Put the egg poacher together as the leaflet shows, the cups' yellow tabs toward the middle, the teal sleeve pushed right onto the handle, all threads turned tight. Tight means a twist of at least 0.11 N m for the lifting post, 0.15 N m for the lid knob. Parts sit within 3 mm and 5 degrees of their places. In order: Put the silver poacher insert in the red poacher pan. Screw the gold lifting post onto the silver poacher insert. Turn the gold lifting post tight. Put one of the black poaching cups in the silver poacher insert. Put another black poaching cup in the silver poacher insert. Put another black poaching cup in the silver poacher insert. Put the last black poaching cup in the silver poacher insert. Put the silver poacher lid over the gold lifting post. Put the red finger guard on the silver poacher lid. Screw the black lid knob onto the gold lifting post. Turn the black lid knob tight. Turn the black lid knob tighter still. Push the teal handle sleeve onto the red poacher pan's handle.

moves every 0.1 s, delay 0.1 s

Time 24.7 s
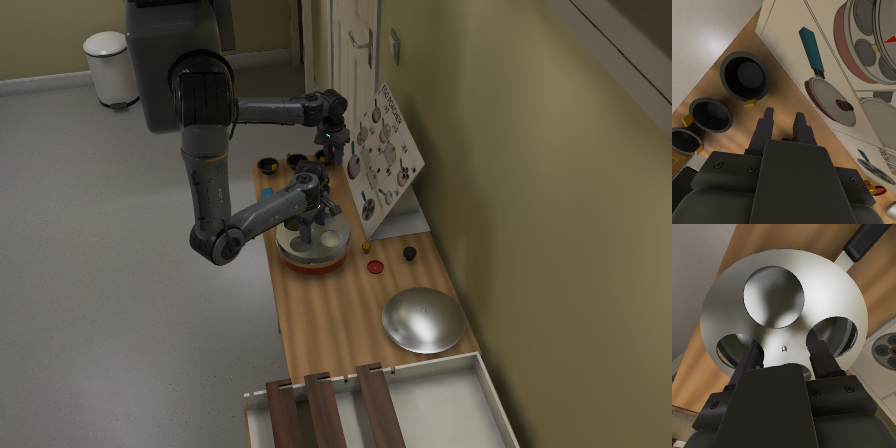C545 R481841585500600500551500586062e431773513 L494844669500600500579500438030e411773641

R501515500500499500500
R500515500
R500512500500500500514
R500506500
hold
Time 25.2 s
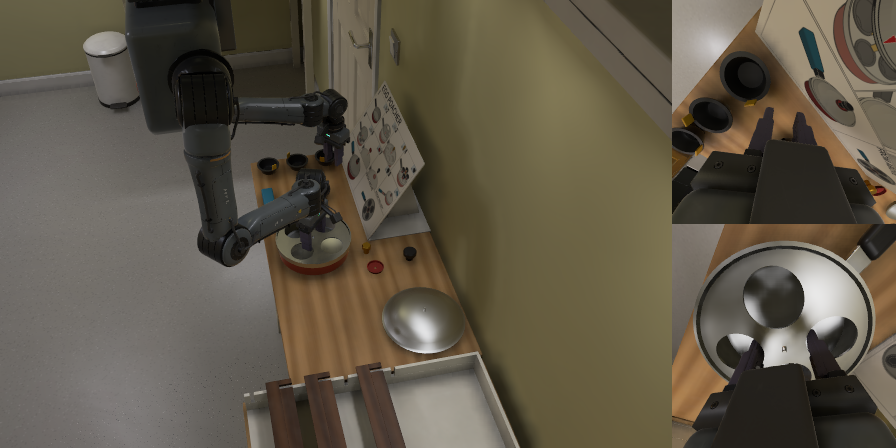C545 R481849585500600500550500586062e436773512 L494844669500600500579500438030e411773641

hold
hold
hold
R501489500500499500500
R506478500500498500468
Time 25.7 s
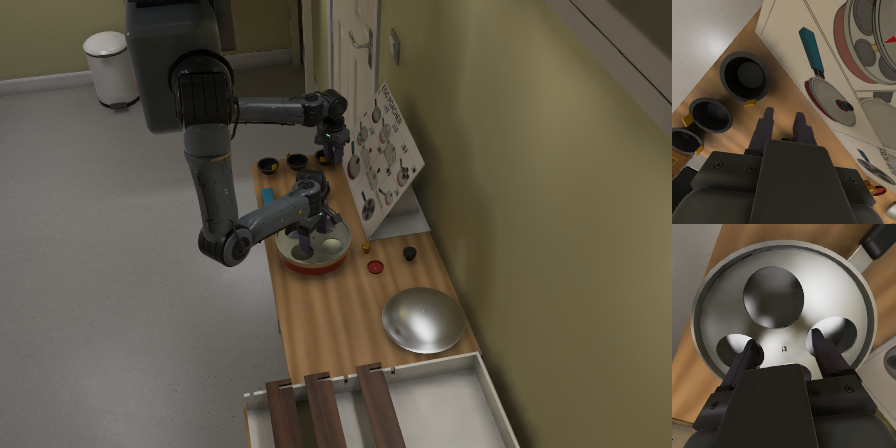C545 R481849585500600500550500587076e436773512 L494844669500600500579500438030e411773641

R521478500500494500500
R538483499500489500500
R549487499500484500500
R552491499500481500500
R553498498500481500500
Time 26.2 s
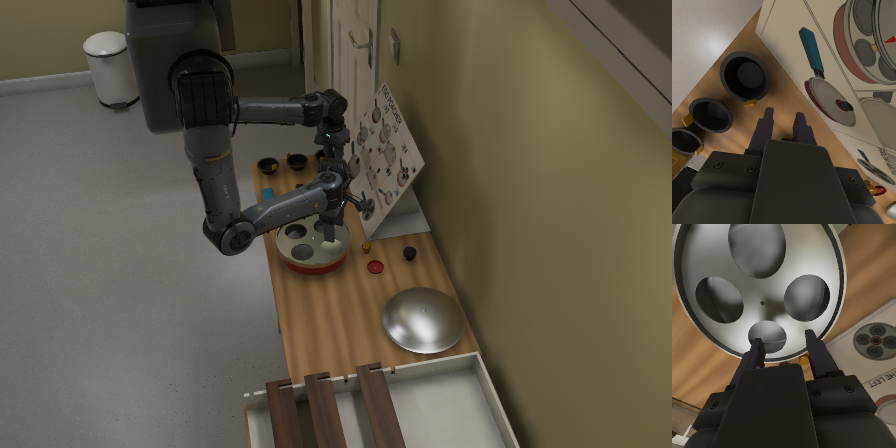C545 R498839584500600500532500595052e437774521 L494844669500600500579500438030e411773641

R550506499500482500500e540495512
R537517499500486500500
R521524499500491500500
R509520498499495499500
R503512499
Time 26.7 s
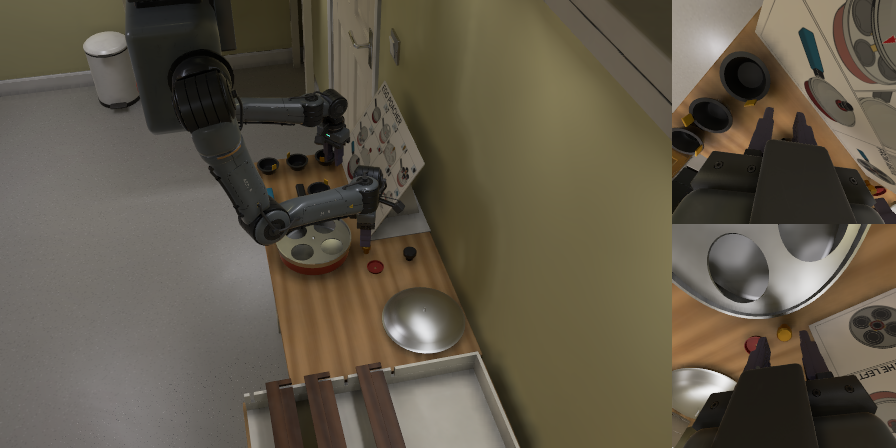C545 R518846583499600500506500600044e456771526 L494844669500600500579500438030e411774641

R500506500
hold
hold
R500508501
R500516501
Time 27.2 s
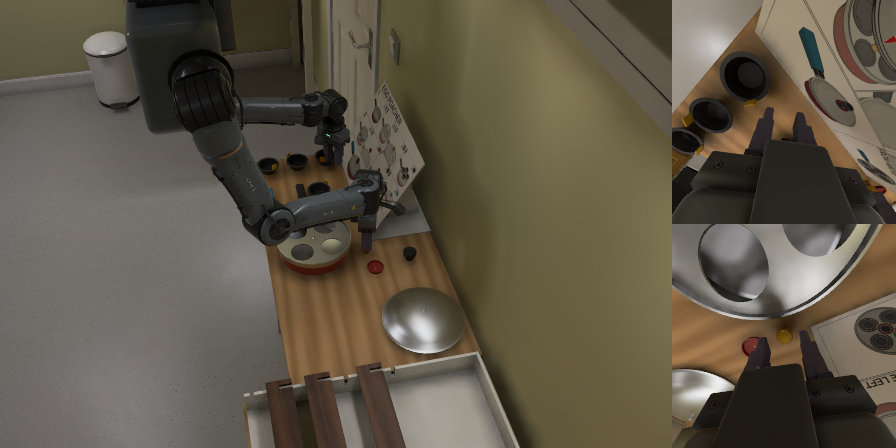C545 R518848583500600499505501600044e459770525 L494844669500600500579500438030e411774641

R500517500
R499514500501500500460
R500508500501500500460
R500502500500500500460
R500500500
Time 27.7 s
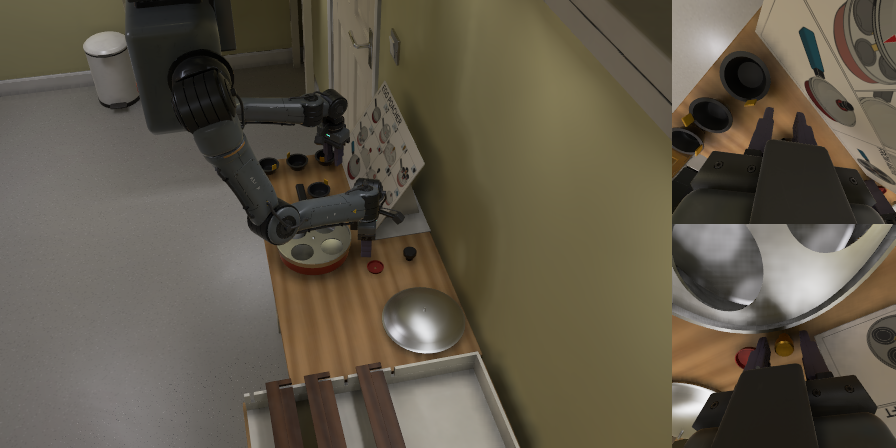C545 R518855583500600500505500600044e462769524 L494844669500600500579500438030e411774641

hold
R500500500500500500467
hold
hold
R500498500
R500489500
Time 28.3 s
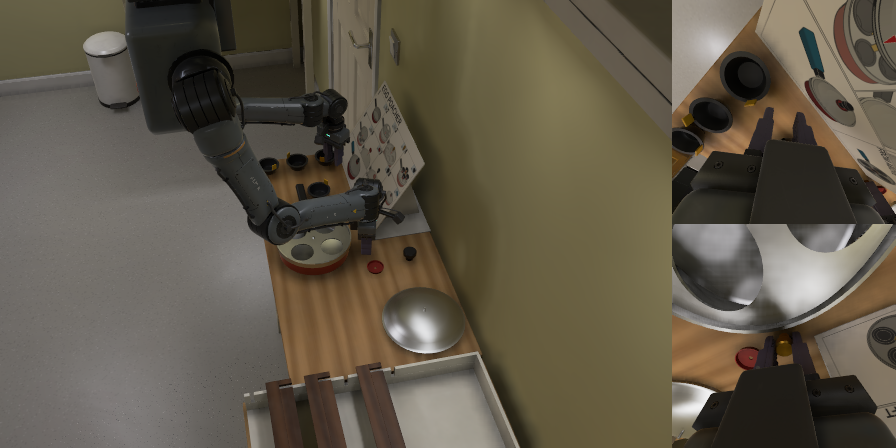C545 R518855583500600500505500600024e462769524 L494844669500600500579500438030e411774641

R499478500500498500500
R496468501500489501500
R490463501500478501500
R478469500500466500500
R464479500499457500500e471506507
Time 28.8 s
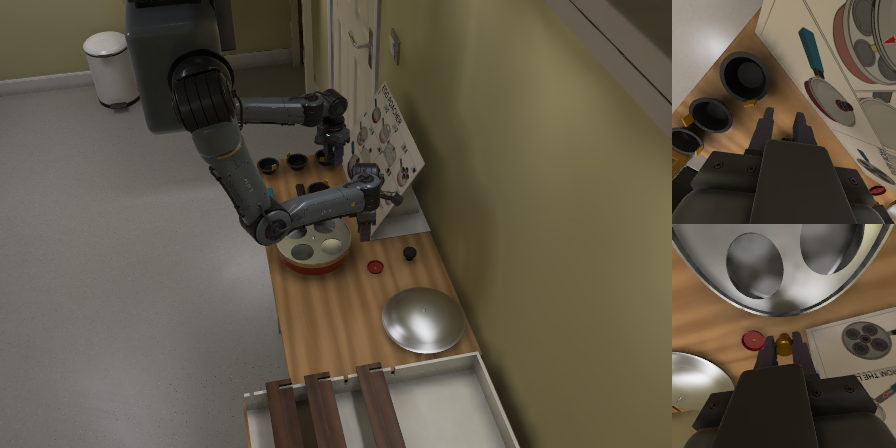C545 R515840584500600501482500598024e457771526 L495844669500600500579500438030e411774641

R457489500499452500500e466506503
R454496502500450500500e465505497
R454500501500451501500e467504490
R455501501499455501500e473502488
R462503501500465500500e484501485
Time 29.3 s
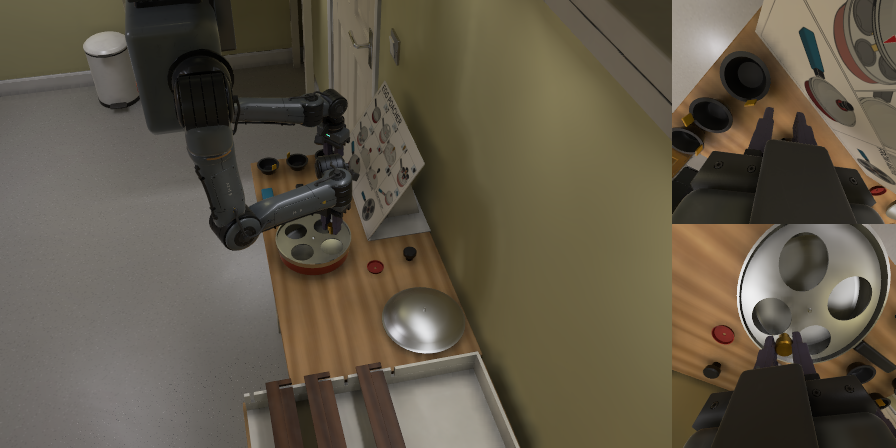C545 R491836584500600500412500547024e440773525 L494844669500600500579500438030e411774641

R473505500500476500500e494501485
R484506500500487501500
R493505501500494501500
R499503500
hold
